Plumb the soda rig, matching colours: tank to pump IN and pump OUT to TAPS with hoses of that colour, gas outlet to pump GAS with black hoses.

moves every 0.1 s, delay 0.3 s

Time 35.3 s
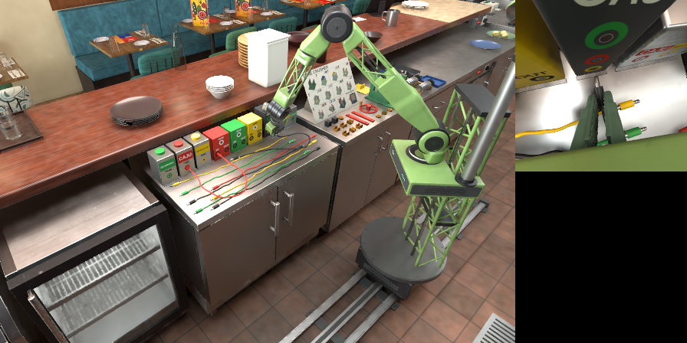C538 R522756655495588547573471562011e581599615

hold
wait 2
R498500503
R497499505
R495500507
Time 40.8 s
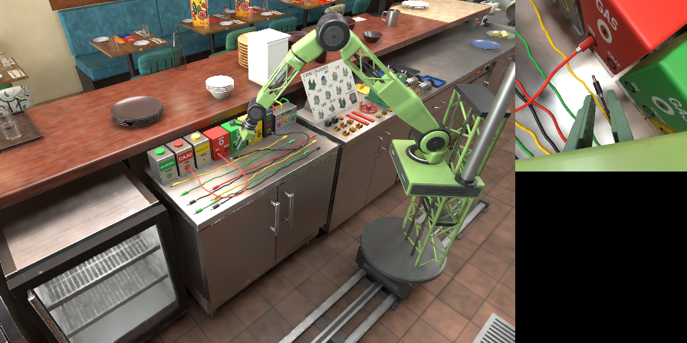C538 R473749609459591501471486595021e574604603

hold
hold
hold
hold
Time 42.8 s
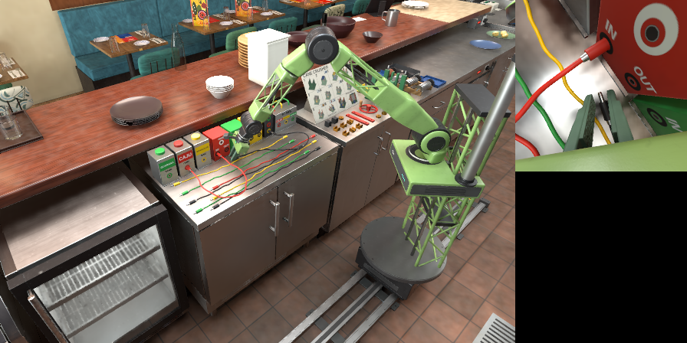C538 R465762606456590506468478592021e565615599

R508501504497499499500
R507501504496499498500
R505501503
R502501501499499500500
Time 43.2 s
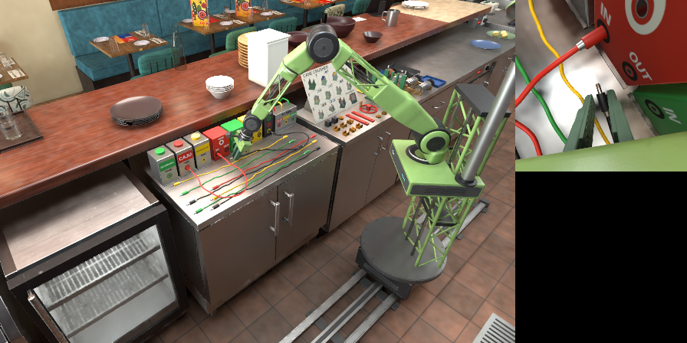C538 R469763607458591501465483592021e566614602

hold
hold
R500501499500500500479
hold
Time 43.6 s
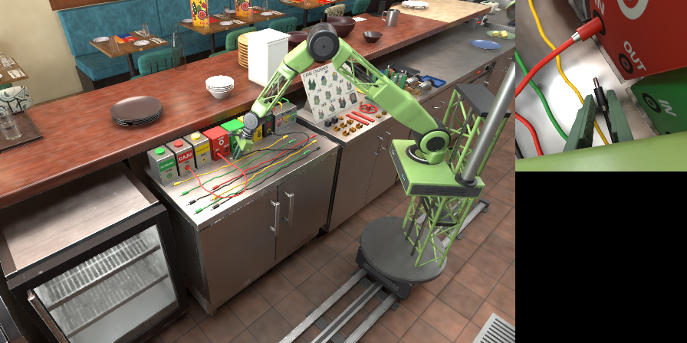C538 R470763609459591497464487593021e567614605

R500501500
hold
hold
hold
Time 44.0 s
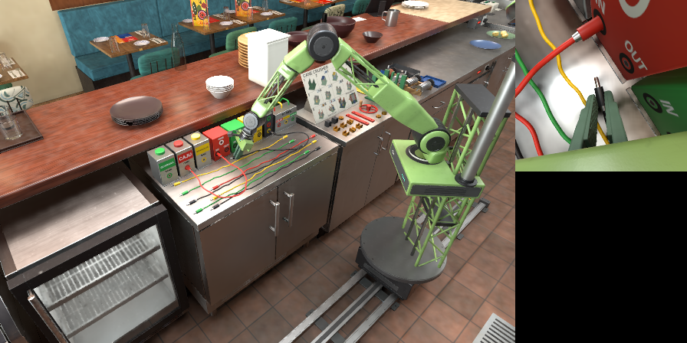C538 R470763608459591497464487593013e566614605

hold
R503487497
R508472494500501500500
R517459494500505500500
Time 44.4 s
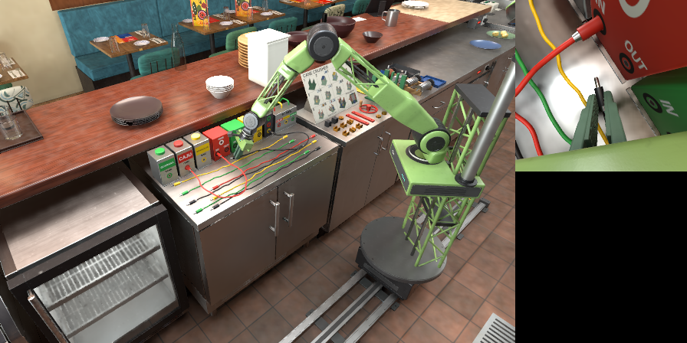C538 R470763608459591497464487593012e566614605

R524457497500509499500
R528458500501511499500
R529460502501511500500
R529461503500512500500
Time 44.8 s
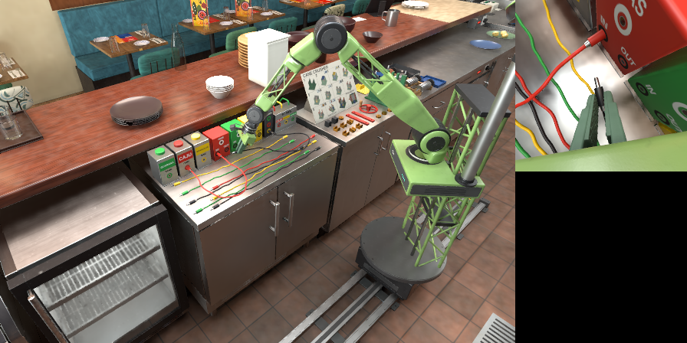C538 R475751606459591499469487594012e573606603

R532457503500514499500
R535455501500515499500
R537455500500515499500
R540459498501516499500
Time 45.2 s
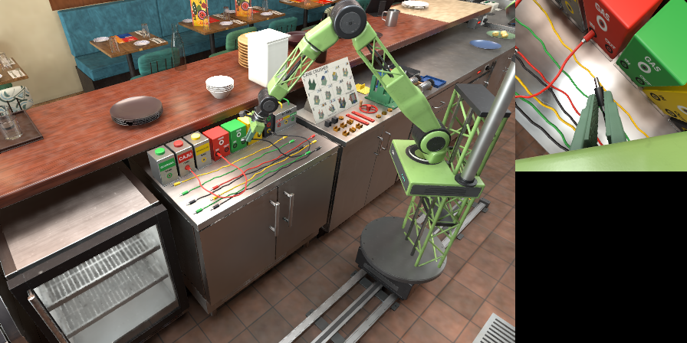C538 R488733607459591506485487598012e588591600

R545465494501517499500
R547477489500518500500
R549492484500518500500
R544508484500518499500
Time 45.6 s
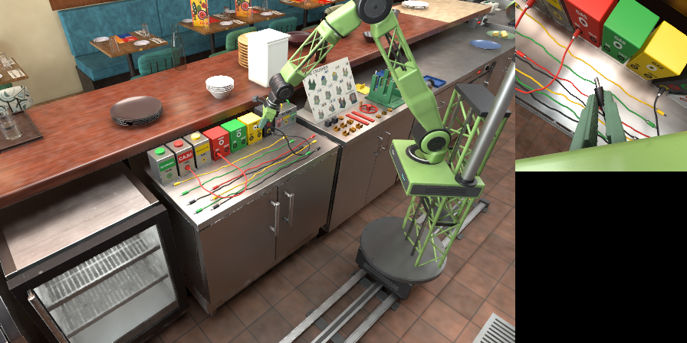C538 R504715607462591516508486599012e606576596

R534521491500518499500
R518530506500519499500
R499533523500520499500
R484531537500519499500
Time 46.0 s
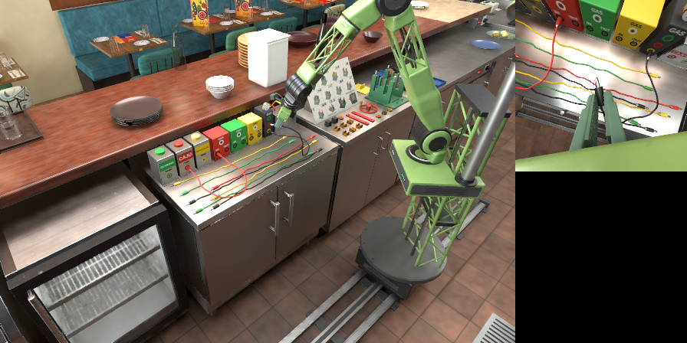C538 R524713601467591525533486593012e620568590

R475527543500517499500
R471524544501515500500
R470523543501514500500
R471522541500513500500
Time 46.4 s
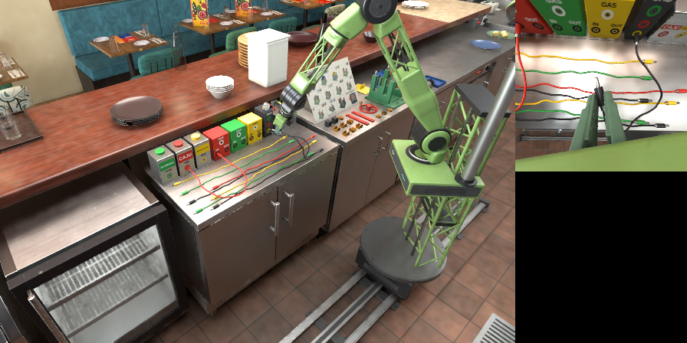C538 R522726612477592533557485581012e609575591

R473520538500510501500
R477517531501506501500
R482513523
R488508515500501500500
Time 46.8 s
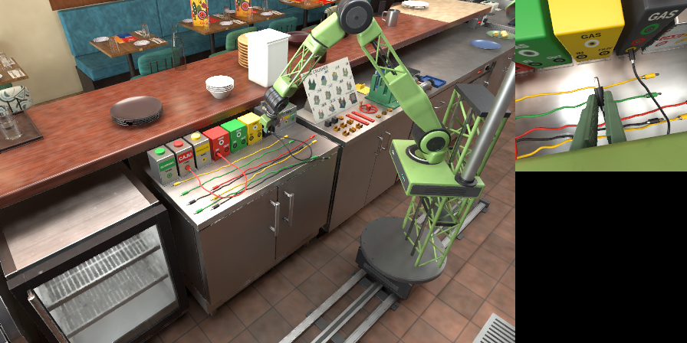C538 R510736630485592537573485567012e593586600

R494503507
hold
hold
hold
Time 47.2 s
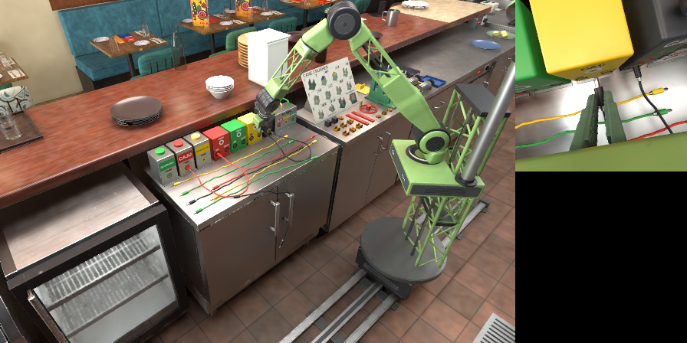C538 R503741639486591538575485564012e585594607

hold
hold
hold
hold
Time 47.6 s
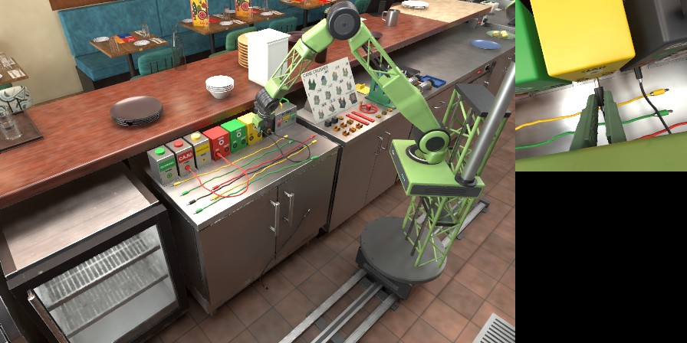C538 R503741639486591538575485564012e585594607

hold
hold
hold
hold
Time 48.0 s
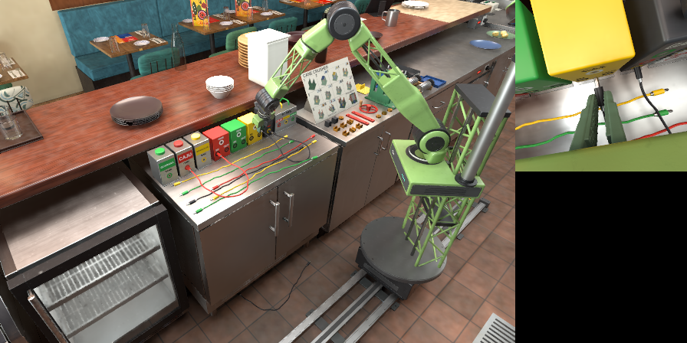C538 R503741639486591538575485564012e585594607

hold
hold
R499500502
R497500504
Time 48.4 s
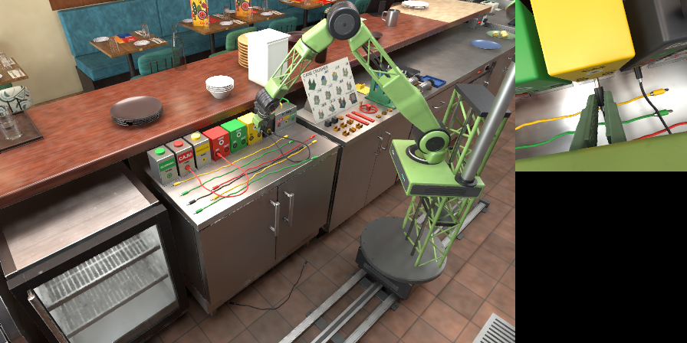C538 R503741639486591538575485564012e585594607

R495500506
R494500507
R493500509
R493500510501500501500
R492500511502500502500
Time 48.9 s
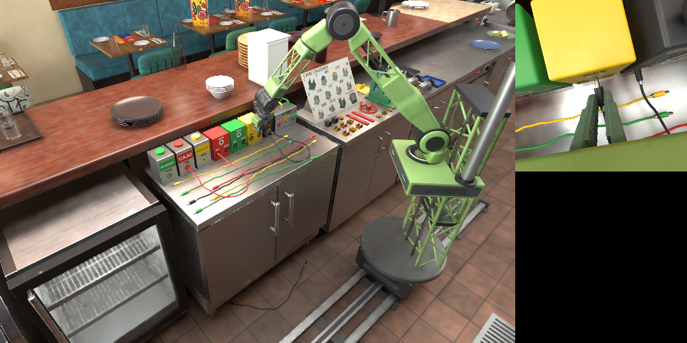C538 R501741640486591538575485564012e584595608

R493501511
R492501512502499502500
R491501512503499503500
R492501511
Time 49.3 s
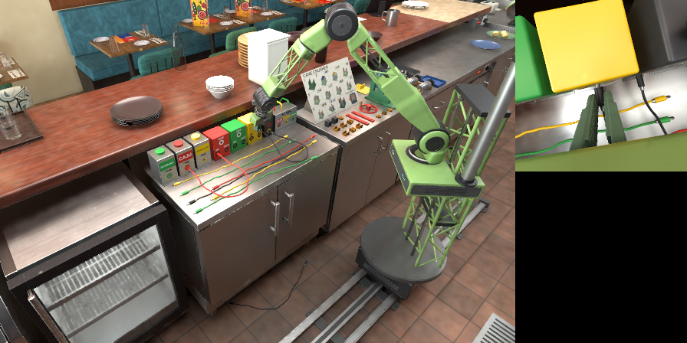C538 R499741643486591538575485564011e583596609

hold
R496500506501500501500
R498500502500500500500
R500500500
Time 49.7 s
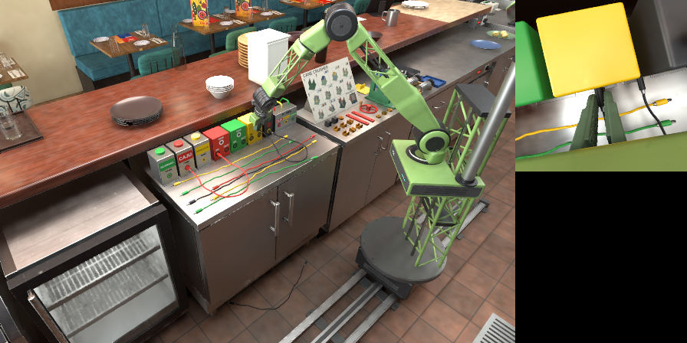C538 R498741644485591539575485564011e583596610

R501499500501500499500
R502499500
hold
hold
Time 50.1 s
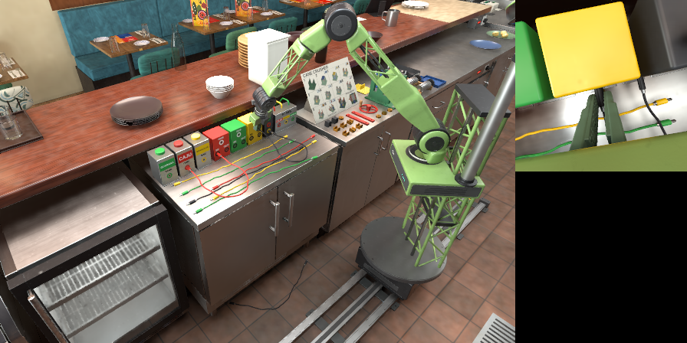C538 R498741644485591538575486564011e583596610

R502499500500500500510
R502499499500500500509
hold
R500501500
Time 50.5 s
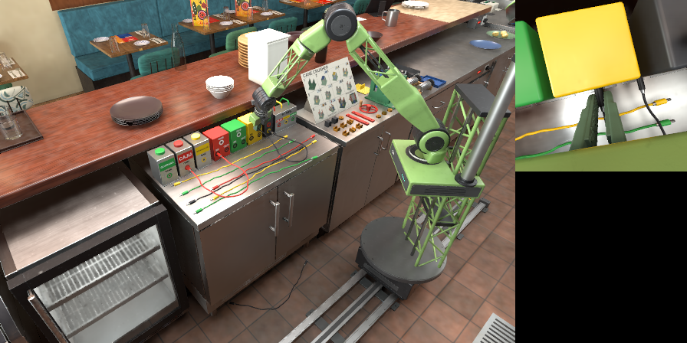C538 R498741644485591538575485564011e583596610

hold
hold
R502493497500501500500
R506482491500503500500
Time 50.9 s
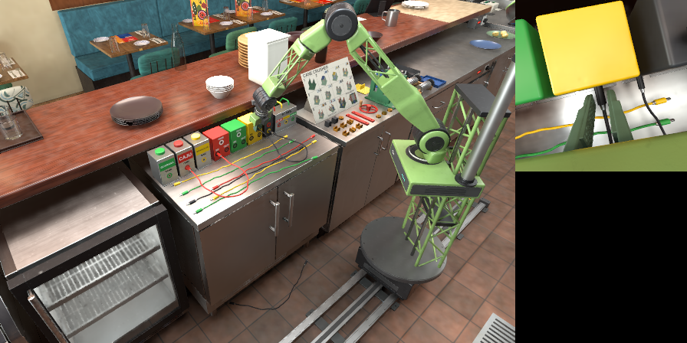C538 R499741643485591538575485565021e583596609

R513480486500507500500
R521489485500513500500
R525500486499518500500
R527504487499519501500
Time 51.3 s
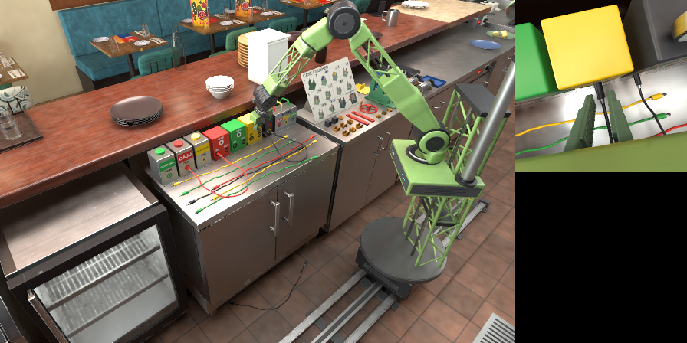C538 R501736641486591539577485562021e585594608

R528506488500520501500
R527507488500520501500
R527508487500520500500
R527507488500520500500
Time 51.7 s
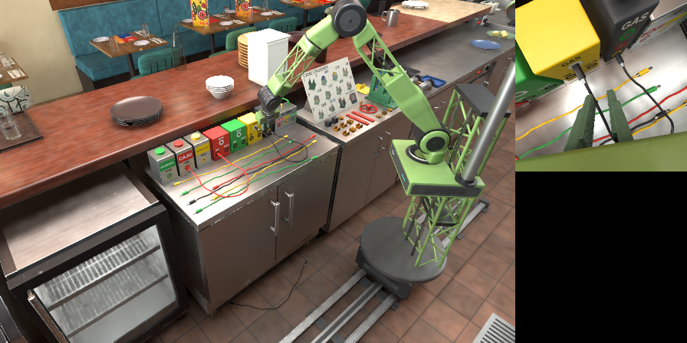C538 R512736635495591540590487541021e589590604

R528508488500520500500
R527507488500519501500
R527507487500519501500
R527507487500520501500
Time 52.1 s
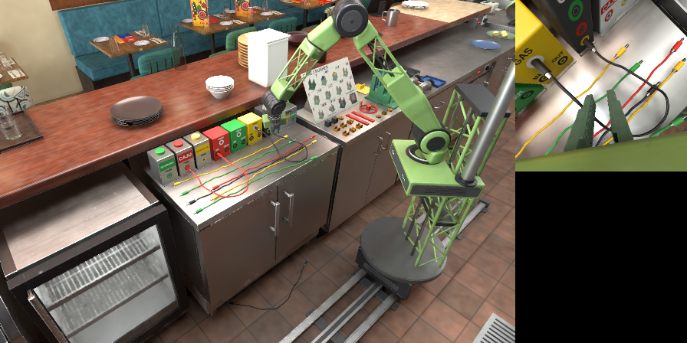C538 R523739630506591540598488512021e589590601

R527507487500520500500
R528507487500520500500
R527507487500520501500
R527507487500520501500
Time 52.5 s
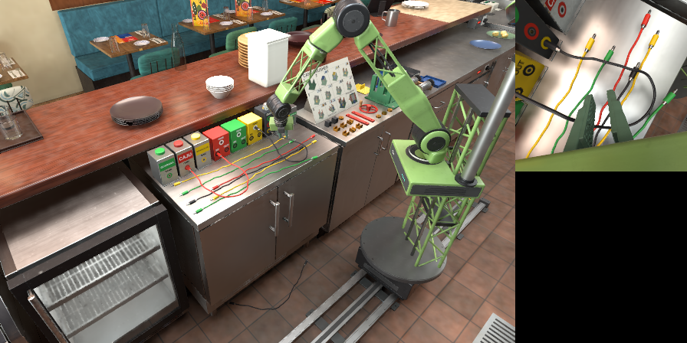C538 R535742625516591537598490484021e590589599

R527507487500519500500
R527507487500519500500
R527507487500520501500
R527507487500520501500
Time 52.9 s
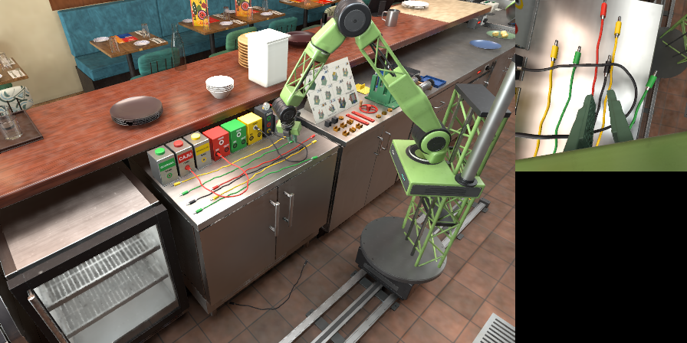C538 R547745619525592531589491456021e590588597

R526507487500520500500
R527507487500520500500
R526506487500519500500
R525506488501519500500
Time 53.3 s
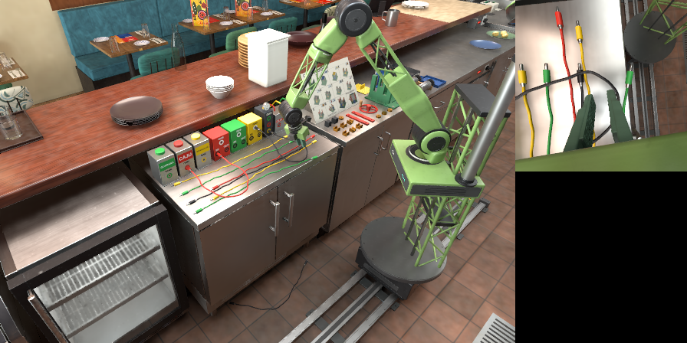C538 R558748613532592524573492432021e591588597

R522506489501516500500
R516504492500512500500
R510502495500507500500
R504501498500503500500
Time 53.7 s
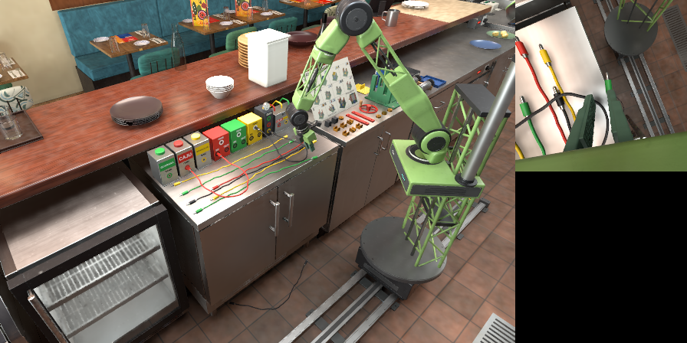C538 R569751608537592515551493414021e592587597

hold
hold
hold
hold
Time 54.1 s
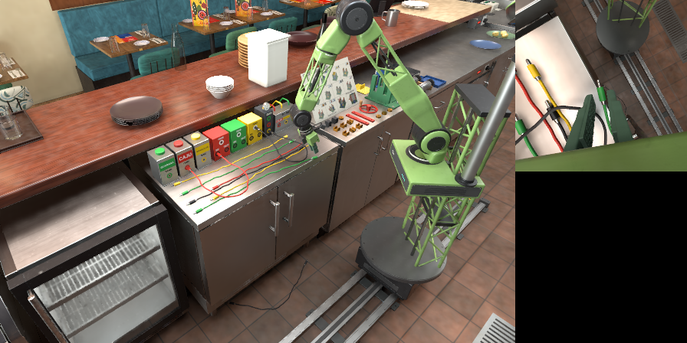C538 R573752606538592512543494410021e592587598

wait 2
R500511500
R499521500
R498525500500501500500
R500521500
R500514501
R500508500
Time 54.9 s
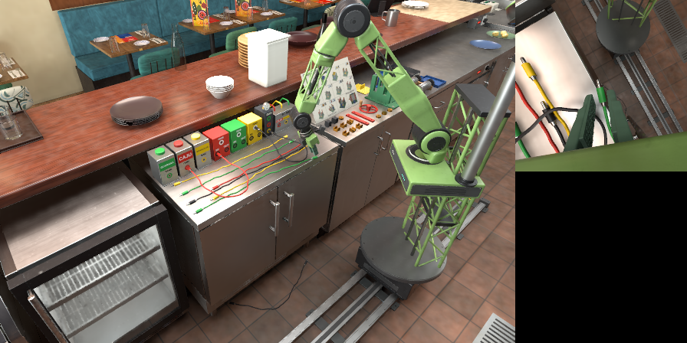C538 R572756606538592512543493410021e589590598

R500503500
hold
hold
hold
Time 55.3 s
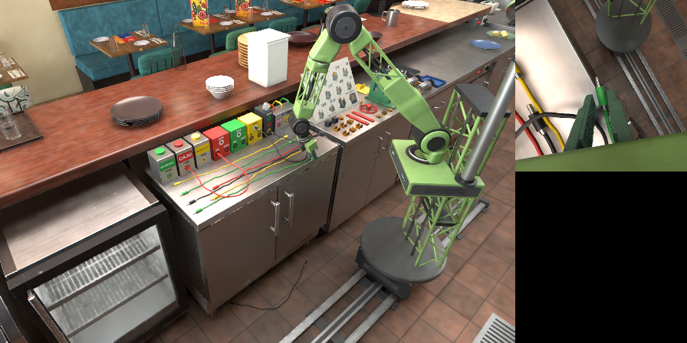C538 R572763606538592511542493410021e583595598

R500501500499500500479
hold
R500501500500500500500
hold
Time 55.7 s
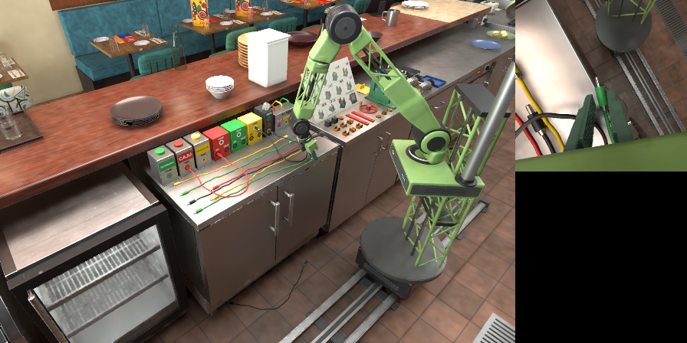C538 R572763606538592511542493410021e583595598

hold
hold
hold
R500486501500499500500
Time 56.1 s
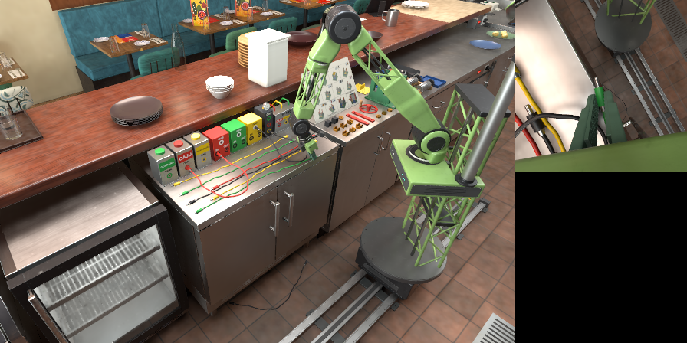C538 R572764606538592511542493410012e583595598

R500474504500497500500
R500474512498491499500
R497485521497485498500
R496493526497482497500
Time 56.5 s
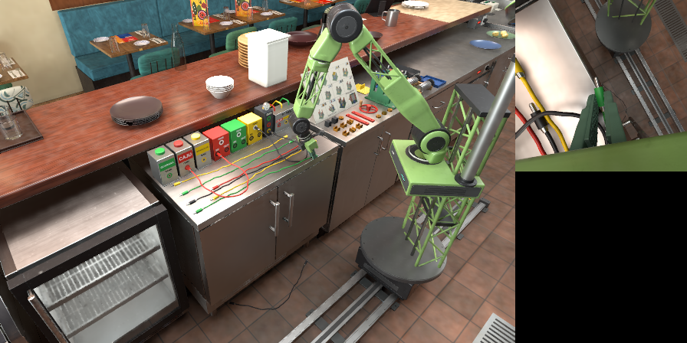C538 R572760607538592511543493410011e585594598

R497496527497481498500
R497499527497481498500
R497499527498481497500
R497499527498481497500
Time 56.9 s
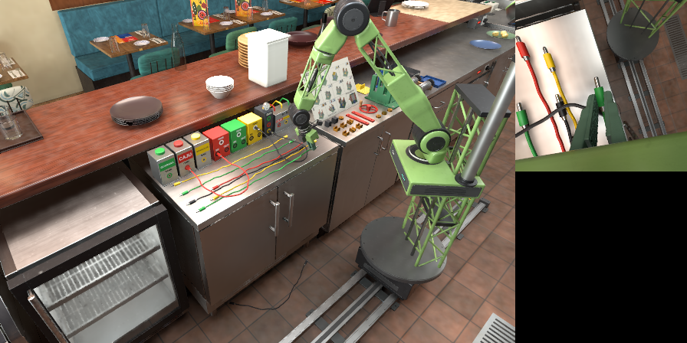C538 R571754616537591515562488422011e590589602

R497499527498480497500
R497498527498480497500
R497499527499481496500
R497499527499481496500
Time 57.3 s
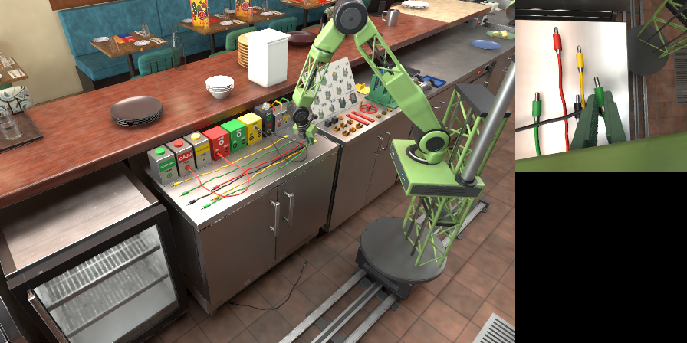C538 R570753627536591522580482443011e591589607

R497499526499481496500
R497498527499481497500
R496499527499481497500
R496499527500481496500
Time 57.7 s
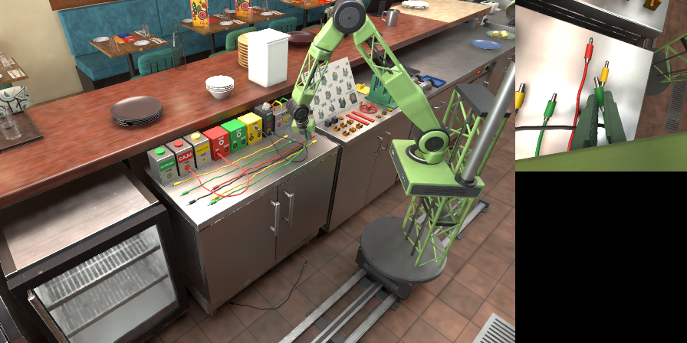C538 R568753639533589530592476469011e591589612

R496499527500480496500
R496499526501480496500
R497498527501481496500
R497498527501481496500
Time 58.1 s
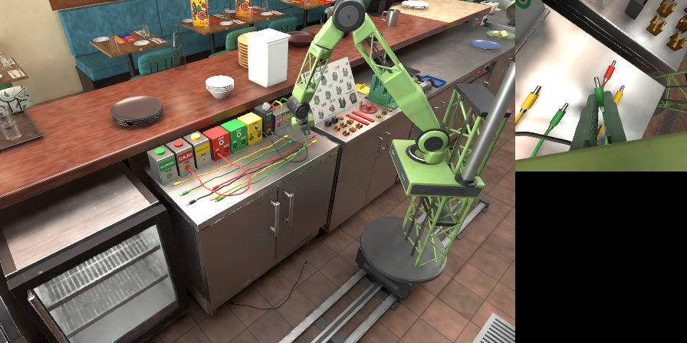C538 R567752650529588538596471496011e591589617

R496498527501481497500
R496498526501481497500
R496499527502481496500
R496499527502481496500
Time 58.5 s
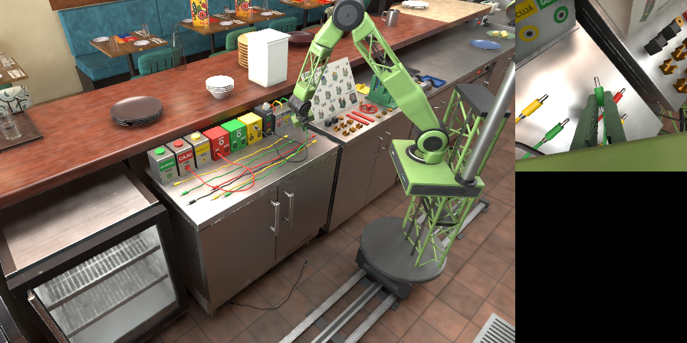C538 R565752662522586545591465523011e592590622

R495499527502481497500
R492502528502483498500
R489505529502485498500
R487507525502491499500
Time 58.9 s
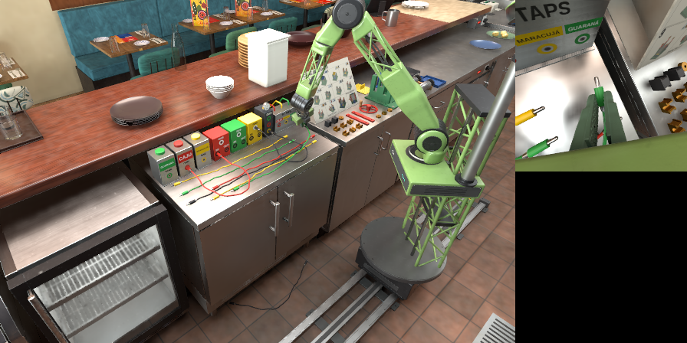C538 R563751673513584552579460546011e594590627

R488507519501496500500
R492505510
hold
hold
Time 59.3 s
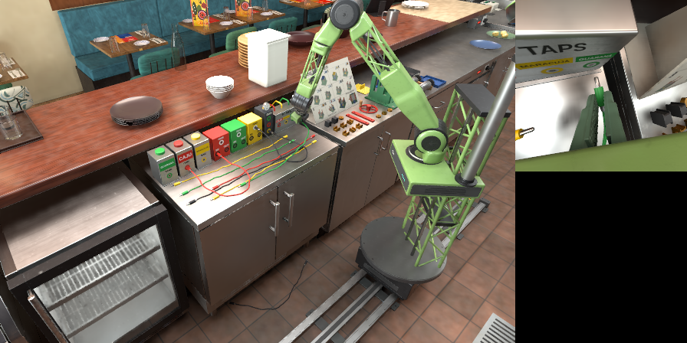C538 R559753684505583556569457558011e594592634

hold
hold
hold
hold
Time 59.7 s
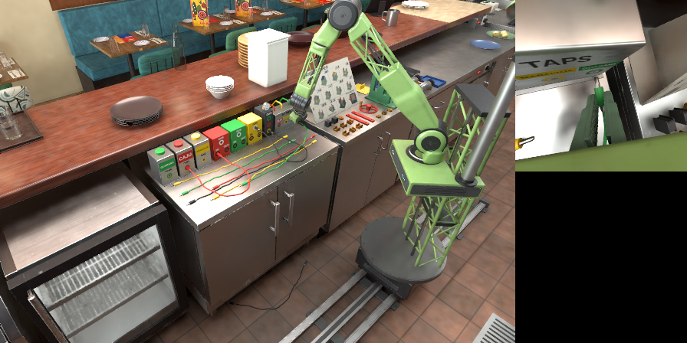C538 R558754686505583556569457558011e592594636

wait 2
R498500502
R496500504
R495500507
R494499508
R493500509
R493500509501499500500
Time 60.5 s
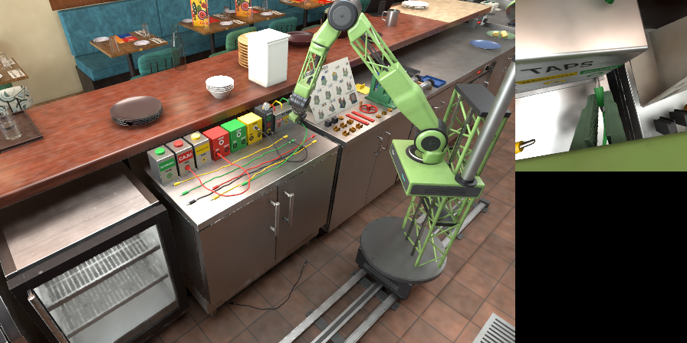C538 R557754687505583556569457558011e592594637

R492500511502499501500
R493500510
R492500511502499502500
R491500512
